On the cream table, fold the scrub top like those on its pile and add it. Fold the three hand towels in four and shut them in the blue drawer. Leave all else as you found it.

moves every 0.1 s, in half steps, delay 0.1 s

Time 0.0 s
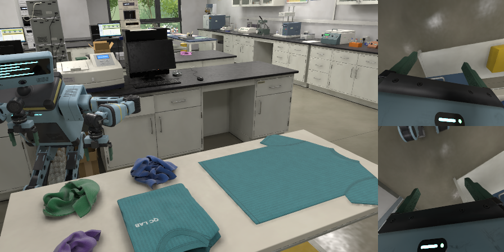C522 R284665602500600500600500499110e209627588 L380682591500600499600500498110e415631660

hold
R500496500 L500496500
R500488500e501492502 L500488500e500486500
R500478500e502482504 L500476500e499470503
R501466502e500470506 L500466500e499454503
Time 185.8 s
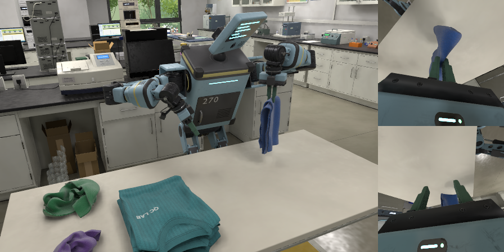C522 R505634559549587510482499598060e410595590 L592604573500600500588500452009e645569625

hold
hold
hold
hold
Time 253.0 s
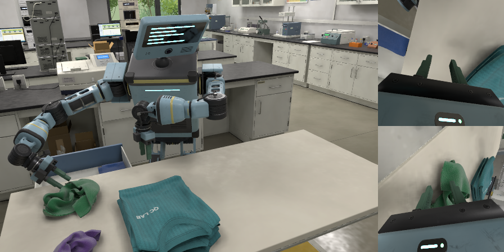C522 R365675522574567503567426503043e333618595 L448656544500600500560500420045e525599543

R528500504
hold
R500500500
hold
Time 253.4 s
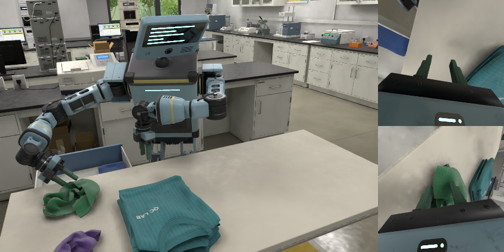C522 R373675523574567503567426503043e332618596 L448656545500600500560500420045e525599543

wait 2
R500500500500500500492
hold
R500500500500500500492
hold
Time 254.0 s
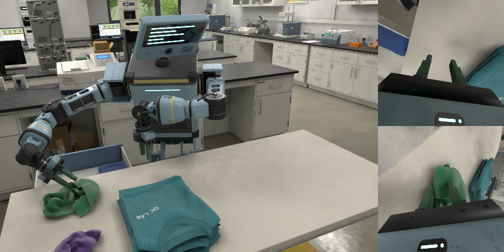C522 R373675523574567503567426503035e332618596 L448656544500600500560500420045e525599543

R500500500500500500492
hold
R500500500500500500492
hold
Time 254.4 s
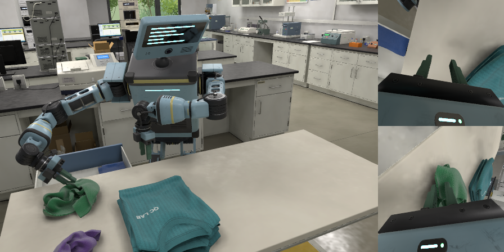C522 R373675523574567503567426503019e332618596 L448656544500600500560500420045e525599543

R500500500500500500496
hold
R500500500500500500497
hold
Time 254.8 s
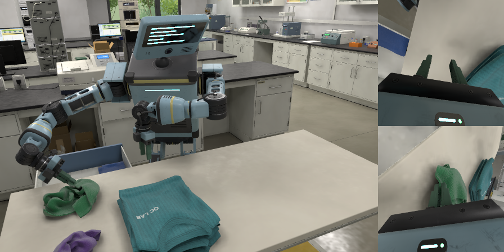C522 R373675523574567503567426503005e332618596 L448656544500600500560500420045e525599543

hold
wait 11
R508470499499498507500 L506494498498502505500
R517440499496494512500e487462505 L514488496497502508500
R521424498494494518500 L517484495496502510500
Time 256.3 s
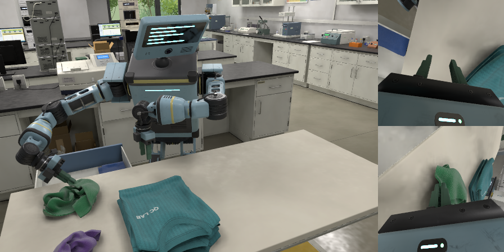C522 R373673523573568503568427503003e332617597 L448655544499600499560500420045e526599543

R519426499494494518500 L517486495496504510500
R519426499495492515500 L516486496496504510500
R519428499495492515500 L516486496496504510500
R519428499494492518500 L515486494496502510500
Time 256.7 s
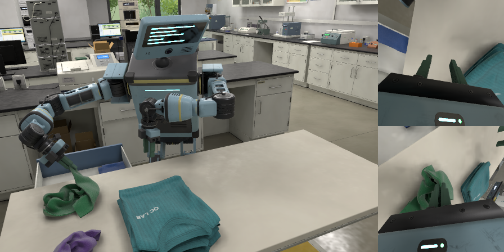C522 R377656522564577503576436509003e330609597 L452652543491600496558502418045e534598543

R519426499494494518500 L515486494494502511500
R521420498490502513500 L515486494493504514500
R523416499487508510500 L511486491494504516500
R522414500484512509500e491462510 L511486491492504516500
